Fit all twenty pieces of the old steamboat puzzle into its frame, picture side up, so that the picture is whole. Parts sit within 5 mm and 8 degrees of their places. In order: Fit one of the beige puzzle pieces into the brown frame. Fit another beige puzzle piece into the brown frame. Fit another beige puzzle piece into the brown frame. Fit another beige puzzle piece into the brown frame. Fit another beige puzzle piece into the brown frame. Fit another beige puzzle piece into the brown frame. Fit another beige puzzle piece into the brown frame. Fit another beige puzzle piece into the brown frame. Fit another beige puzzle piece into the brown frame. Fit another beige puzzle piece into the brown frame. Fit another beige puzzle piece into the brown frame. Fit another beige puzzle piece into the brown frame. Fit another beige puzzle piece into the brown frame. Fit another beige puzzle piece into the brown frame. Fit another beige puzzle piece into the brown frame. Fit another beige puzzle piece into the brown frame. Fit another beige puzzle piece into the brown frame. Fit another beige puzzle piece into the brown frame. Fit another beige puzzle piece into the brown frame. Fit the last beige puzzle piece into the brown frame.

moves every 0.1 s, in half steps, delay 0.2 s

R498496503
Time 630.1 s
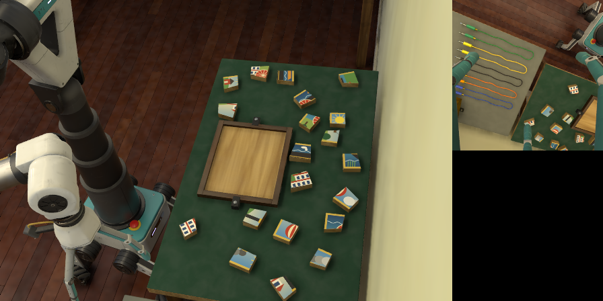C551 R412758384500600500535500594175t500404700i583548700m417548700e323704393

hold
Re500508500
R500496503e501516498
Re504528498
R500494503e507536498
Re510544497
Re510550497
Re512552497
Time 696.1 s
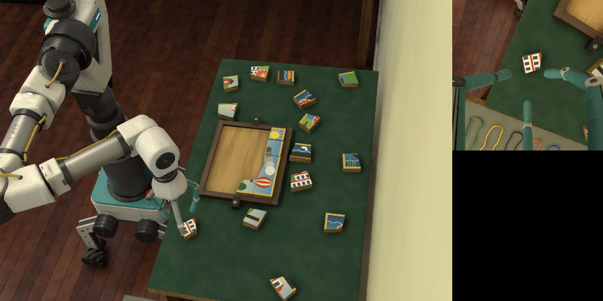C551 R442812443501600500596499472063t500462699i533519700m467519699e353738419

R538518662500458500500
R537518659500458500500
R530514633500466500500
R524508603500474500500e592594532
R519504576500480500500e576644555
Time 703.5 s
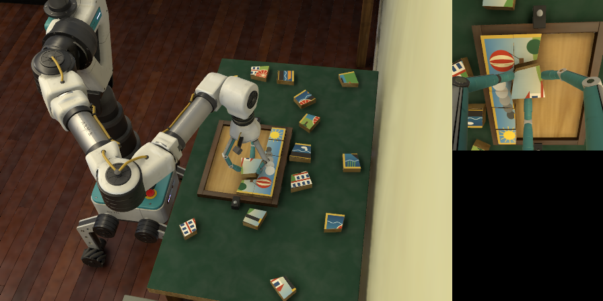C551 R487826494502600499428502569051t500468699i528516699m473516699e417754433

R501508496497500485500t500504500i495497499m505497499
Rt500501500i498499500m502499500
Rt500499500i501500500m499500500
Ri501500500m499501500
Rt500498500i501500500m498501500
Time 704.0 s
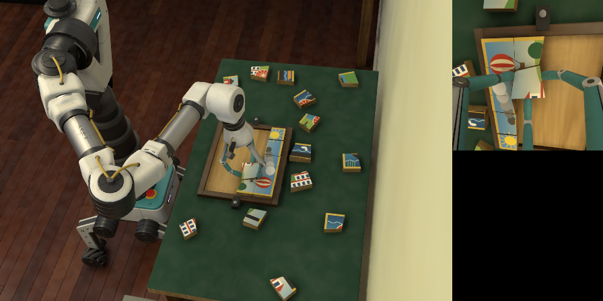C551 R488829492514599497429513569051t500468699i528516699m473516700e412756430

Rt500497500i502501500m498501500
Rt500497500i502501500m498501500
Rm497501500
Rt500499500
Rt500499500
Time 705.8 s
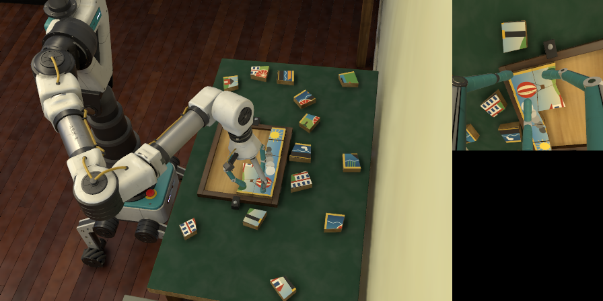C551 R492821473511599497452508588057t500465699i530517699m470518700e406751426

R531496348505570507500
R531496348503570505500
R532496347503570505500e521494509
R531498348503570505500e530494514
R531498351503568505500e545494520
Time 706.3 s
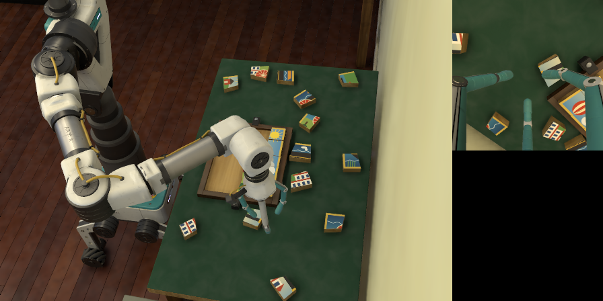C551 R498821442506600499498501600057t500465699i530517699m470518700e403750425

R527508363501562506500
R523518381499554504500
R516526408499542504500
R511530437499530502500
R506522467
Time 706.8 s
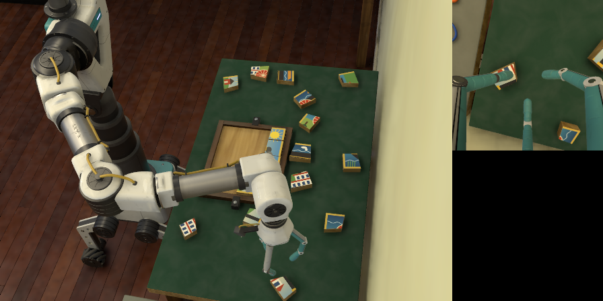C551 R504822413501600500542499591057t500465699i530517699m470518700e412750429

R501512486
hold
hold
hold
hold
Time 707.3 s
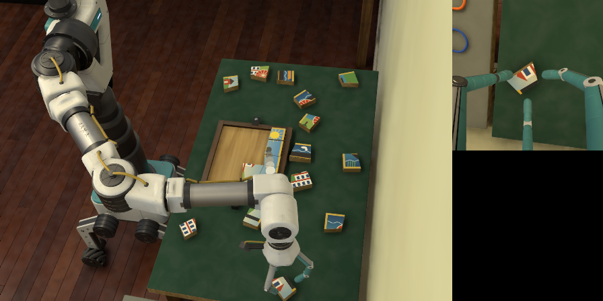C551 R506827405500600500553500585057t500465699i530517699m470518700e416751432

R498512503
R496526505500498500500
R496532505
R499528504t500502500i498499500m503498500
R498516503t500508500i493496500m508496500
R498508503t500511500i490494500m511494500
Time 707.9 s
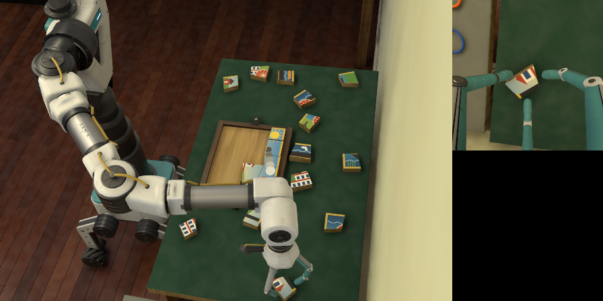C551 R506830405500600500553500585057t500465699i530517699m470518700e416753432

R498502503t500511500i490495500m505497500
Rt500502499i498499499m504496498
Rt500503498i498499498m507494497
hold
Rm506495498
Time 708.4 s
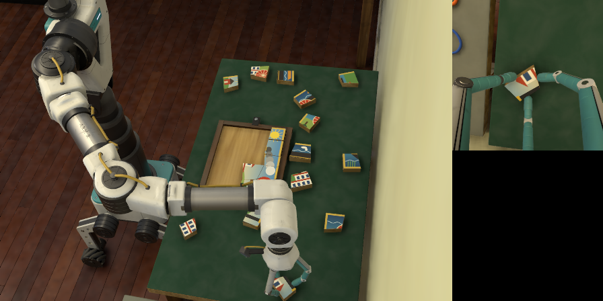C551 R506833405500600500553500585042t500472699i522513699m476515700e417754432

hold
R498492503
R498482503
R496466505
R498450506
R496446515500498500500i499499500m505494499
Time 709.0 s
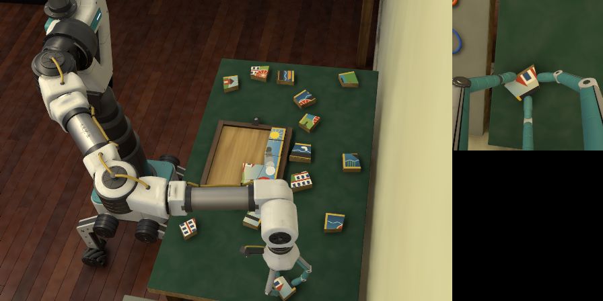C551 R506832405500600500553500585041t500471699i522512698m476515699e417754432

R493450528500494500500
R489460553500488500500e486482489
R484472584500480500500
R479480614500474500500
R475488635500468500500
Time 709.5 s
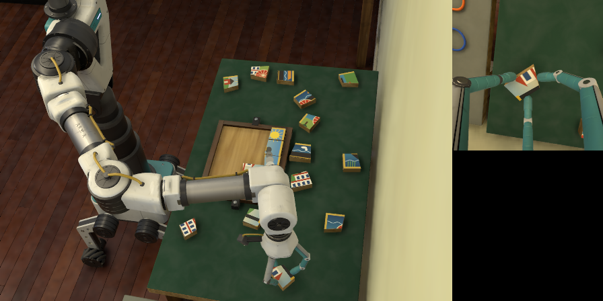C551 R505823410500600500549500587042t500471699i522512699m476515699e414750431

R474492650502466501500
R471496656502464501500
R472498659502464501500
R472498659502464501500i498500500m504493498e503504502
R472496659502464501500e511504506
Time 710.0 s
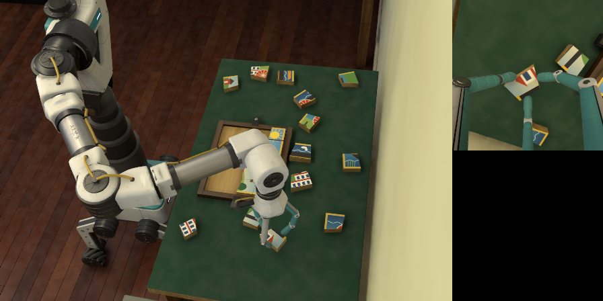C551 R501822437500600499529501596042t500471699i522512699m476515699e409750427

R472498659502464501500e520502510
R472498659502464501500e529506515
R472498659502462501500e538506520
R472498659500462500500
R472500659500462500500
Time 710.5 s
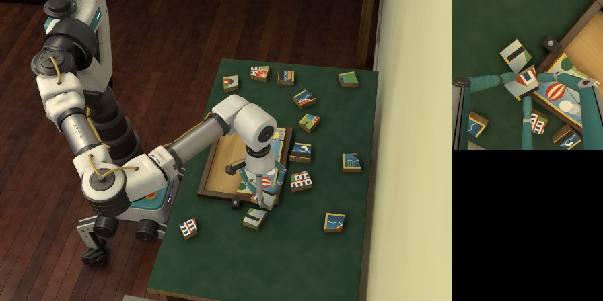C551 R495822468500600500504500600042t500471699i521513699m475514699e411751429

R474502650500466500500i500499499m506495498
R475506635502470501500
R479510611502476501500
R484514582502480501500
R489512553
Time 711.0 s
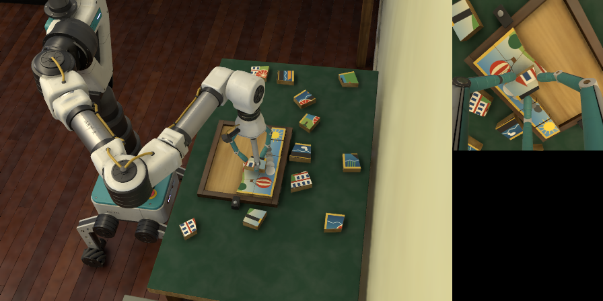C551 R490822497500600499480501598042t500471699i522512698m476514699e421753435

R493508528
hold
hold
R499498502501500498500
hold
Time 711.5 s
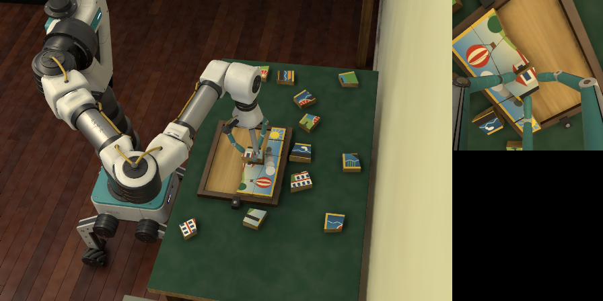C551 R489825506500600500474500596042t500471699i522512698m476514699e426756439

hold
R498508506493500499500
R498518509486498499500
R501526508474498500500t500505499i500500501m505493499
R505524507469498504500e546502542
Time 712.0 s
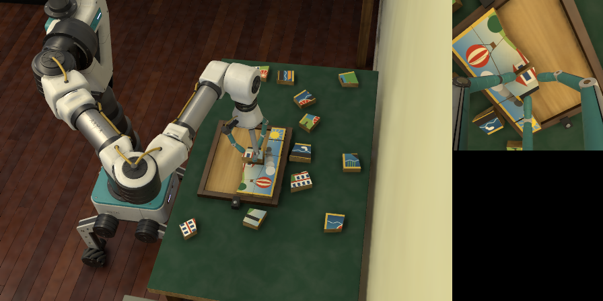C551 R489825506500600499474501596042t500471699i522512698m476514699e426756439

R507516501472500503500t500504499i497499499m505494498e540498537
R505510497480500502500t500503499i498499499m504495498e524494521
Rt500501500i499500500m501499500
R498500496t500499500i501501500m499500500
Ri502501500m499501500
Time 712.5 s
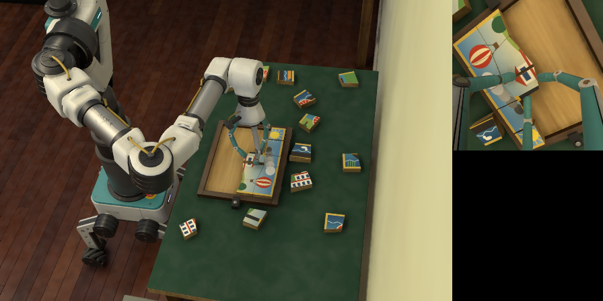C551 R490830505499598482473517595042t500471699i522512698m476514699e433756446

Rt500498500i503501500m499500500
Rt500497500i503501500m498500500
Rt500498500i503501500m498500500
Rm498500500
Ri502501500
Ri502502501m499501500
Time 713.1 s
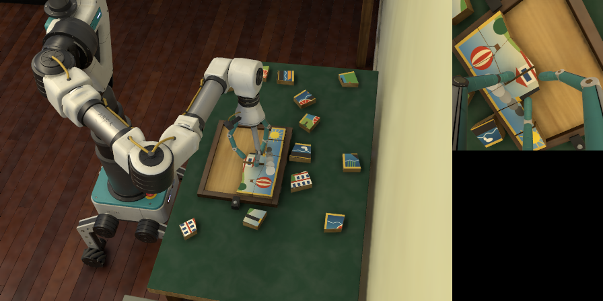C551 R490830504499598481473517595049t500468699i525514698m473516699e434756446

Rt500499501i502502501
hold
Ri501501500
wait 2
R499480502
R498462496
R497448485503498500500
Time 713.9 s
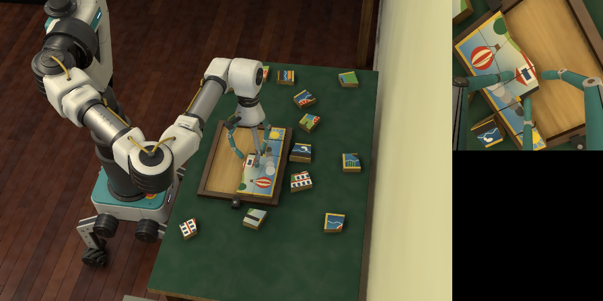C551 R490830504499598482473517595054t500467700i529517699m471517699e434756446

R496450466504494501500t500497500i502501500m497501500
R497460436506490502500t500496500i504502500m496502500
R496472408509486502500
R496484379512482501500i502501500
R495492361514478501500
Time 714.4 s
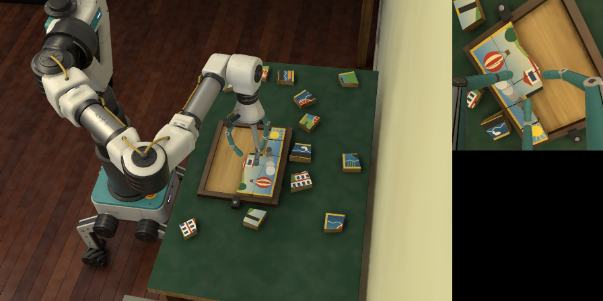C551 R489822500499599483470516594059t500464700i531518699m469518699e430752442

R494496353516476502500
R495498351516476500500
R495504361513478500500e415488456
R496514379511482499500
R495528409508486499500
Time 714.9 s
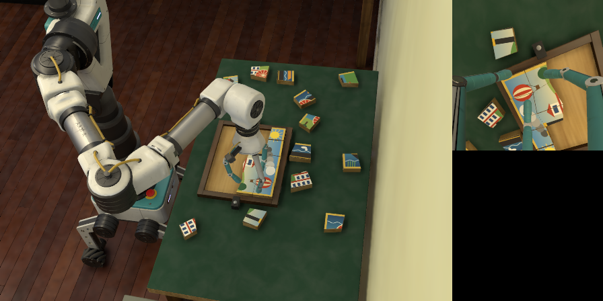C551 R489821474499600493457506590062t500463700i532519699m468519699e412750429

R497536436506490499500
R496532466
hold
hold
R499498502
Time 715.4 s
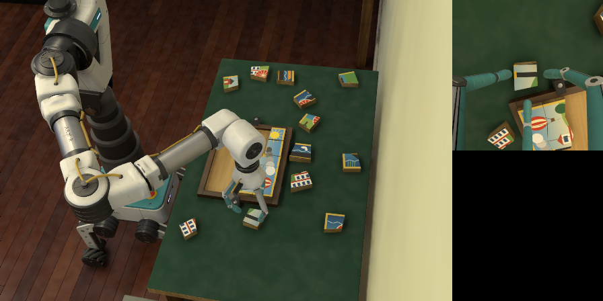C551 R489826456500600500449500586062t500463700i532519699m468519699e402750425

R499498502500500500500
hold
hold
R500510503500498500500
R500522503
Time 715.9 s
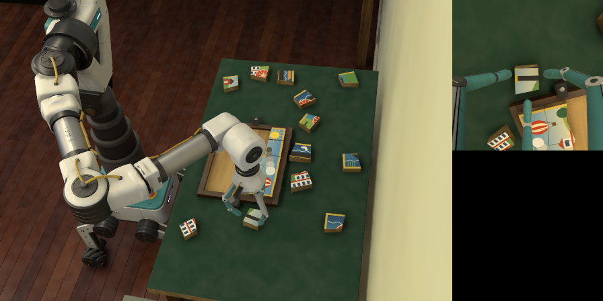C551 R488827455500600500448500586062t500463700i532519699m468519699e402751425

R500530503500496500500
R500528503t500503500i498499500m502499500
R499518502t500505500i493496500m507496500
Rt500505500i492495500m504498500
R499502502t500506500i496498500m504498500
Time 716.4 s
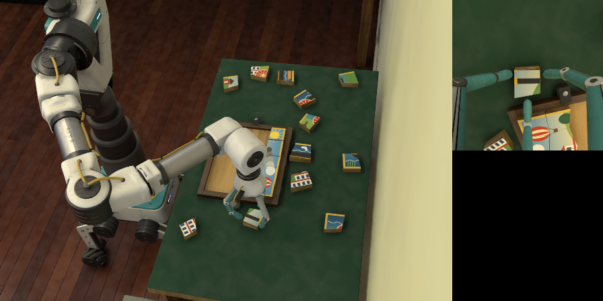C551 R489832455500600500447500585059t500465700i531518699m469518699e402752425

Rt500502500
Rt500505498i494496498m507496498
Rt500505498i493495498
Rt500506499i492494499m507496499
hold
R499492502
R499482502t500506499i493495498
R498468503
R498452506
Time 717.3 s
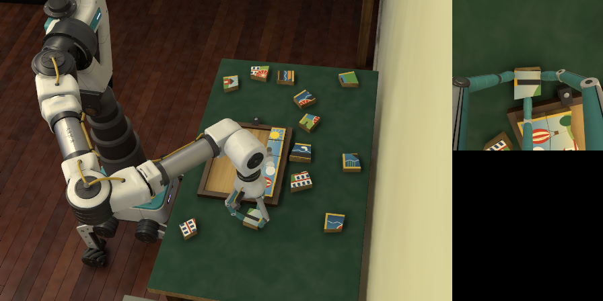C551 R489833455500600500447500585048t500469699i526516700m474515699e402753425

R499446514
R502448527500498500500
R503460551500494500500
R505472581500490500500i493494498
R506482609500486500500e544500519
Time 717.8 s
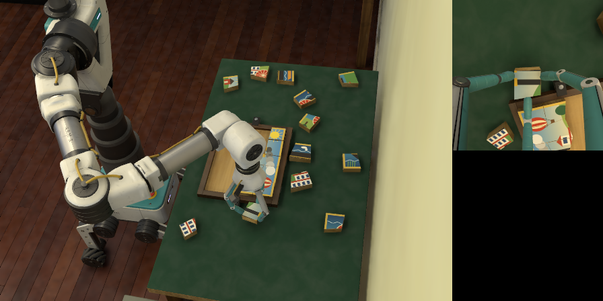C551 R489825456500600500446500584048t500469699i526516699m474515700e402751425

R508490631500484500500e557502527
R508494644500482500500e571500536
R508498651500480500500
R509498653500480500500
R509498653500480500500
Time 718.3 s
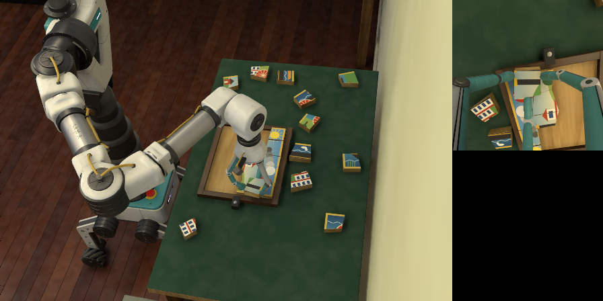C551 R490822474500600500440500580048t500469699i526515699m474515700e412750429

R508498644500482500500
R508504631502484501500
R505510606502488501500
R504516579501490498500i494493498
R502514550501494498500
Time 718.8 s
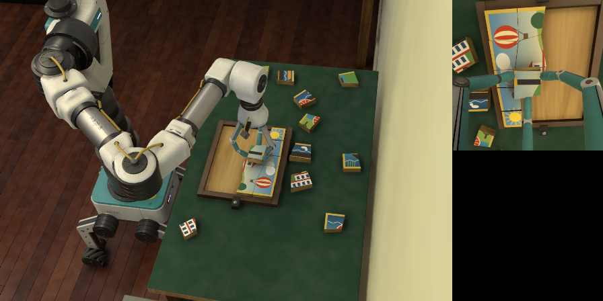C551 R493822506500600500429500571048t500469699i526515699m474515700e429752441

R499508527
hold
hold
hold
hold
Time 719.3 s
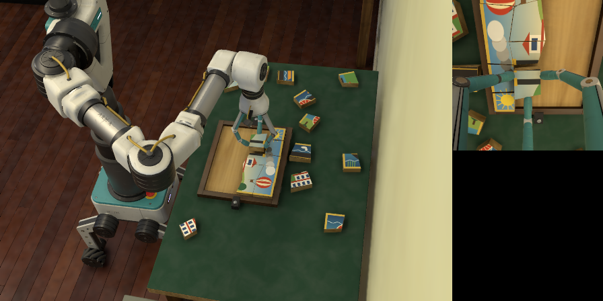C551 R493824516500600500426500567048t500468699i527515699m475515699e434755446

R496500505497500498500
R493500505497502495500
R492500507495502493500i493495498m504497499
R492502507
R493510505497502498500
R496520502497502498500
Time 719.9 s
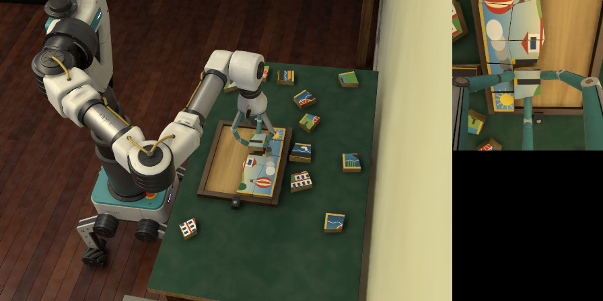C551 R493825517503600499427503568048t500468699i527515699m475515700e434755446

R497524500493500489500e491508493
R497522498492500481500
R501514496492500481500
R501508496496500486500t500504499i495496499m503497499
R504504495t500501500i498499500m501499500
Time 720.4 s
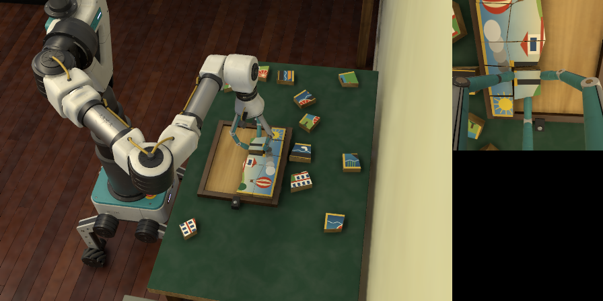C551 R493829516509599495428510568048t500469699i527515699m475515700e433756445

Rt500499500i501500500m500501500
R500498500498500499500t500499500i501500500m499501500
R499498502t500498500i502501500m498501500
Rt500498500i502501500m497501500
Rt500497500i503502500m495502500
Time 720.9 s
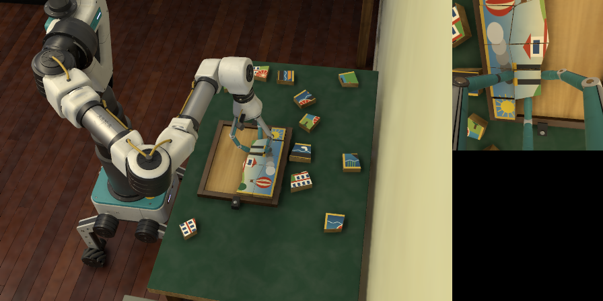C551 R494830515513599493428514568052t500467700i528516700m474516700e432757444

hold
Rm498501500
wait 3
R499480504
R497464508
R494454521500502500500
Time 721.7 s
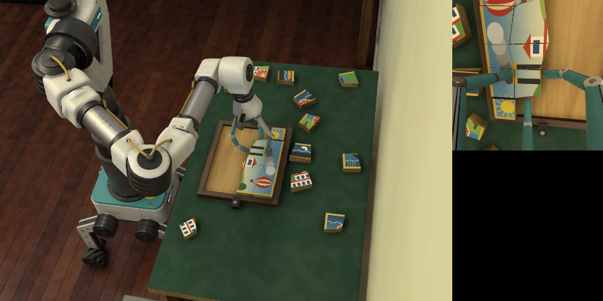C551 R494830515513599493428514568059t500464700i531518700m469518700e432757445

R489454537502502501500t500497500i502501500m498501500
R481464566503504502500m497501500
R474472594503506505500i502501500
R466484621503510505500
R462490638505510507500
